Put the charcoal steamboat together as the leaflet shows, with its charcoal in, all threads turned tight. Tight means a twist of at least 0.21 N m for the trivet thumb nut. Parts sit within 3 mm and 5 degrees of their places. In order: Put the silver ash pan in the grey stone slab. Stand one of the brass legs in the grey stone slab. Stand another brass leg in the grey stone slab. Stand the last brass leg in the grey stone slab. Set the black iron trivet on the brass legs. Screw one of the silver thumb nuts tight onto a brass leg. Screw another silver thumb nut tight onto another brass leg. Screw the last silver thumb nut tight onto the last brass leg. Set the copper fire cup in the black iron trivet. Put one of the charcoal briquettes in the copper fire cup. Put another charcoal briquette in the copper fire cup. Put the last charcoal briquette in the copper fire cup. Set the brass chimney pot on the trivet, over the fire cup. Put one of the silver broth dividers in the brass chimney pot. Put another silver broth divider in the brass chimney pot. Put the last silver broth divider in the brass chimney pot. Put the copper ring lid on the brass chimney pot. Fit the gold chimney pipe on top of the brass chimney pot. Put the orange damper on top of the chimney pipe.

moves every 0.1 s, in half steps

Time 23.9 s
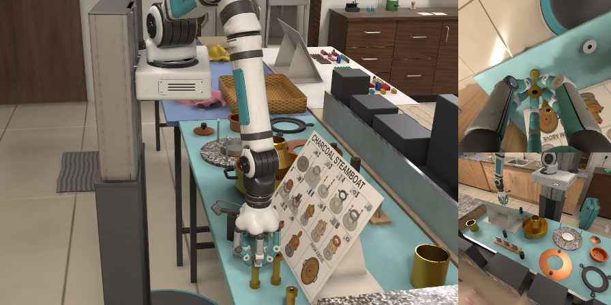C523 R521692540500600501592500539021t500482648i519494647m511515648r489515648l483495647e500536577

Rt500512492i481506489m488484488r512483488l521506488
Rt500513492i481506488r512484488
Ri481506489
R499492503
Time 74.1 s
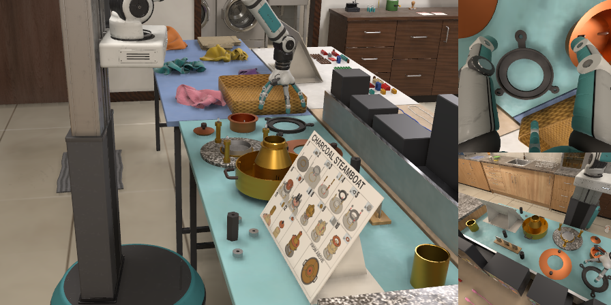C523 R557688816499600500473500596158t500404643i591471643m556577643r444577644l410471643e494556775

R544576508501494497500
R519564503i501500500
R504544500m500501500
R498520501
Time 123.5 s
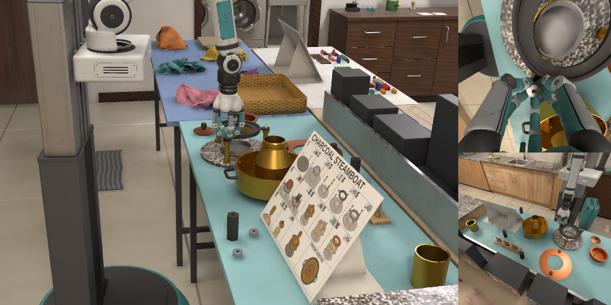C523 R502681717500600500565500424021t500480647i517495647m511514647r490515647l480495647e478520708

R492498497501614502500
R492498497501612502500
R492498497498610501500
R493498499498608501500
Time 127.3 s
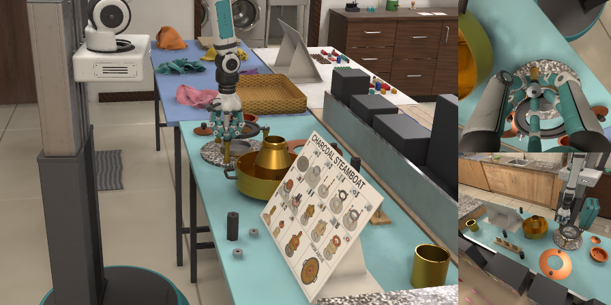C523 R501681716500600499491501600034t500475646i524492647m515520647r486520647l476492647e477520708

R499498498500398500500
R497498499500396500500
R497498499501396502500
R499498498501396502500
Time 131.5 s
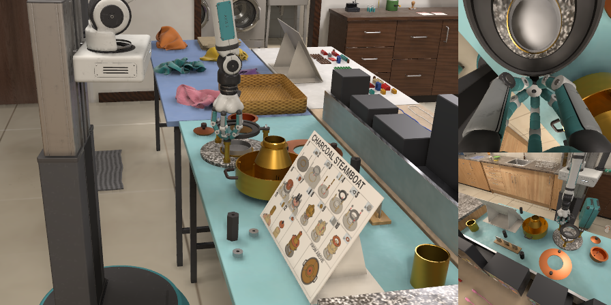C523 R502682716499600500519500402021t500480646i518495647m511514647r491515647l481496647e478520708

R493498499500608500500i486503493l514502493
R493498499500608500500
R493498499500608500500
R496498500500604500500
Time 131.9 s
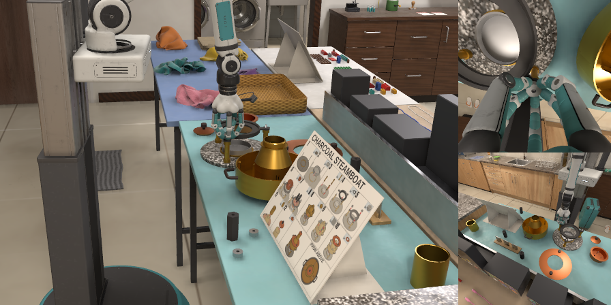C523 R502682716500600501443501418021t500479646i518495647m511514647r490514647l481496647e478520708

R496498500500584500500
R496498500500544500500
Rt501506497i486503492m490492494r508490493l514503493
R497498499501502502500
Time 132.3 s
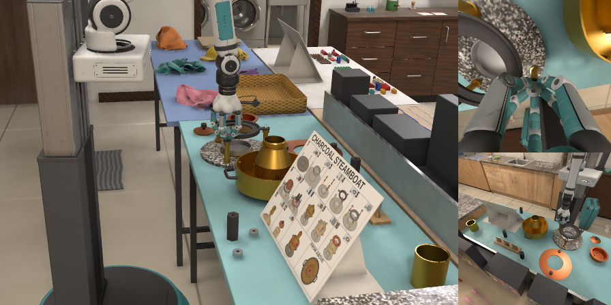C523 R501682716500600501416501445021t500479646i518495647m511513647r490514647l481496647e478520708

hold
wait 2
Rt500504498i492502496m495495496r504494496l508502496
R496496500t500501500i499500500m499500500r500499500l501500500
R497494499t500499500i501500500m500501500r500501500l499500500
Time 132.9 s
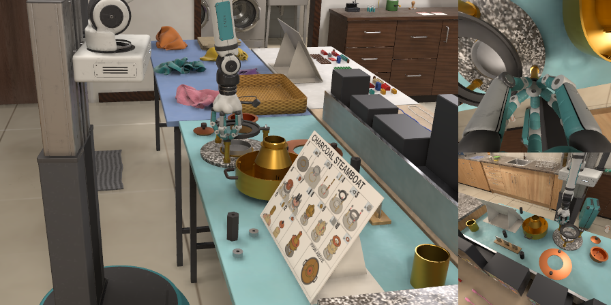C523 R501682716500600501416500446022t500479646i518494647m511514647r490515647l480496647e478520708

R497494499500492500500m500501500r500501500
R497496499500456500500t500499499i500500499r500501499l499500499
R497496499500418500500i500500499m500501499r499501499
R497498499500398500500t500496500i502498499m502503499r498502500l497499500
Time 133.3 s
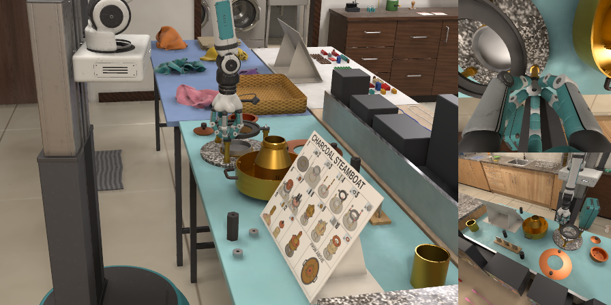C523 R501681716499600500436500423025t500477646i521495647m512515647r490516646l479496647e478520708

R497498499500394500500m502502500r498502500
R497498499500392500500i501498499
R499498498502392499500t500501500
R499498498501392502500
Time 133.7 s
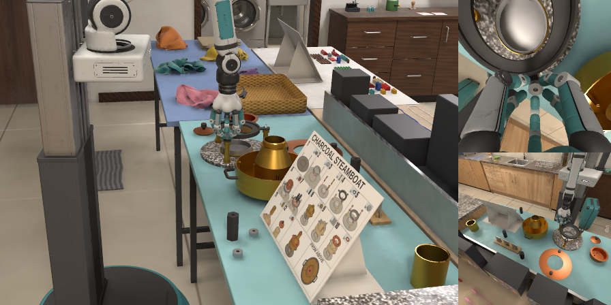C523 R501681717499600500509500400030t500474646i523493646m514517647r488518646l477495647e478520708

R498498496501388502500
R499498498500386500500t500502500
R499498498502386499500i499501500m500499499
R497498499500388500500
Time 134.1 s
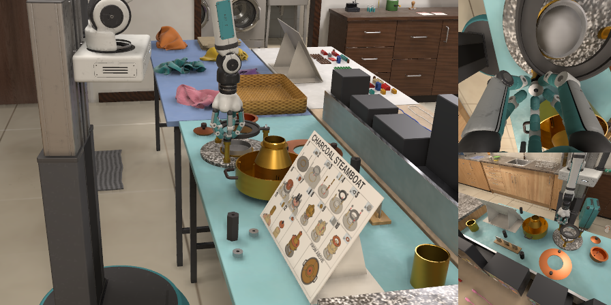C523 R501681716499600499580501440029t500476646i523493646m514518647r488518646l477495647e478520708

R499498498500388500500
R497500499501386502500
R497500499501386502500
R499498498500388500500
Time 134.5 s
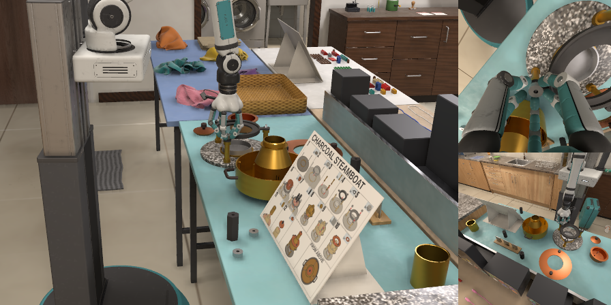C523 R501681716499600499598501518030t500477646i522493646m514518647r487518647l477495647e478520709

R499498498502390499500r501500500
R497498497500392500500
R497498497500392500500i501500501l499499500
R497498499501392502500
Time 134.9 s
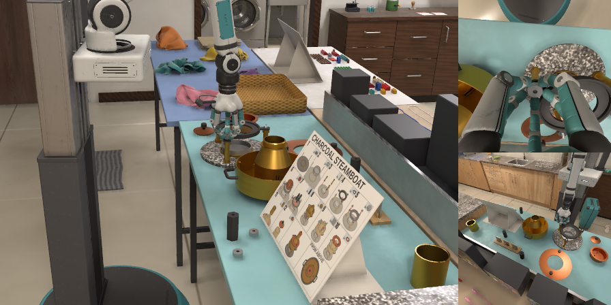C523 R501681716500600499555501583030t500477646i522493646m514518647r487519647l477495647e477520709

R497498499501394502500
R499498498500396500500
R499498498500398500500
R497498497500398500500
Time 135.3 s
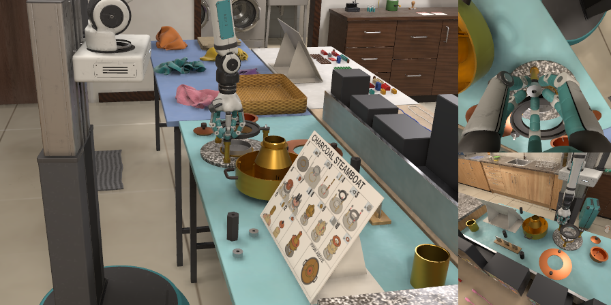C523 R501681716500600499482501598030t500477646i523493647m514517647r487519647l476494647e477520709

R497498497502396499500
R499498498502396499500t500499500i501499499m501503500r498502499l500499499
R499498498500398500500i501499500r498502500
R499500498500398500500
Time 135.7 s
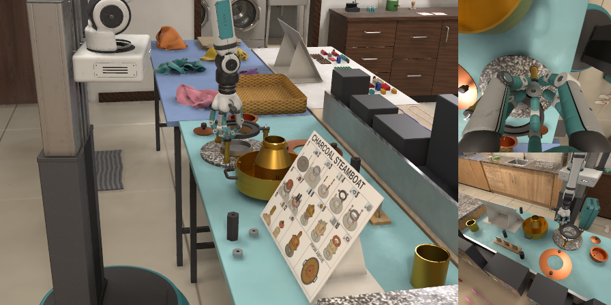C523 R501681716501600500419501559032t500476646i523493646m514519646r487520646l476493647e477520708

R497500499500396500500l500499500
R499498498500396500500r499500500
R498498496500416500500
R498498496501456502500t500499501
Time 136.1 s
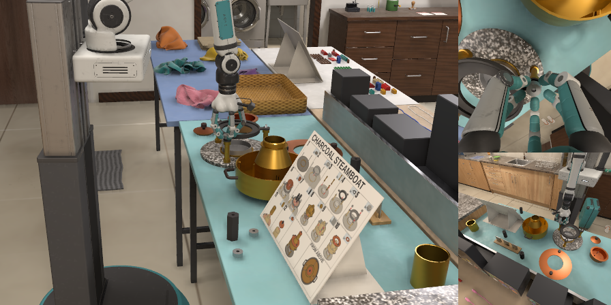C523 R501681716500600500400500492033t500476646i524492647m515520647r485520647l476492646e478520708

hold
hold
hold
R497500499t500504500i497501500m498497500r502498500l503501500
R497502499t500506500i495502500m497496500r503496500l505501500
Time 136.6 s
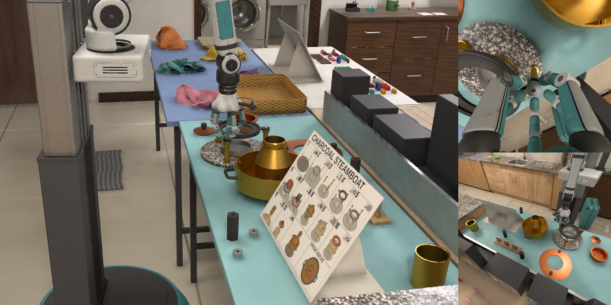C523 R501682716500600500401500487033t500475647i524492647m515520647r485520647l476493647e478520708

Rm497496500
R499500498502506499500t500500499i495502500m497496500r503496500l505501500
R497500497500542500500i494502500m497496500r503496500l505502500
R497500497499580498500i499500499m497496500r503496500l501500500
